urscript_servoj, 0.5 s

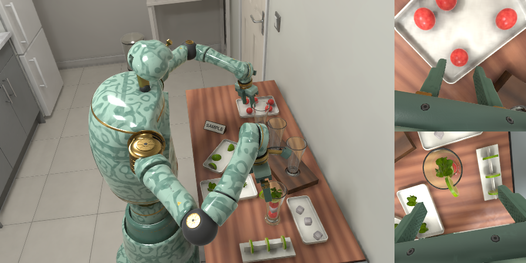R joints 91 67 -61 121 137 -130 -81, 441 -316 238, 18 1 -98, 0 -100 -1, 110. L joints 96 59 -98 98 104 -92 -75, 535 358 72, 15 10 -98, 59 -81 1, 43. Torso joints 286. Base. Camera 228 -1043 1083, 2 77 -64, 99 -9 -8
servoj([1.5931, 1.1766, -1.0564, 2.1150, 2.3994, -2.2735, -1.4073]) # right
rq_move(0) # right
servoj([1.6836, 1.0244, -1.7135, 1.7033, 1.8088, -1.5972, -1.3135]) # left
rq_move(155) # left
set_torso([0.286])
set_base([0.000, 0.000, 0.0000])

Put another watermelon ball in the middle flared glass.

servoj([1.6679, 0.9651, -1.7510, 1.6322, 1.8123, -1.6134, -0.9505]) # left
set_base([0.000, 0.000, -0.0001])
